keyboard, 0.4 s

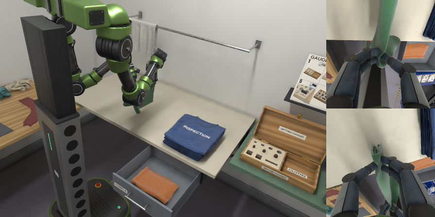R -19 772 1537, 0 100 1, 63 0 -78, 4, tips 0 -14 144, 12 7 146, -12 7 146. L -147 771 1409, 0 100 -1, 78 -1 -63, 1, tips 0 8 144, 12 -11 146, -12 -11 146. Base. Camera 1854, 4 53 84, 100 -8 0

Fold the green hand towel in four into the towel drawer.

R> x4 L> x1 B 12 13 -10.8
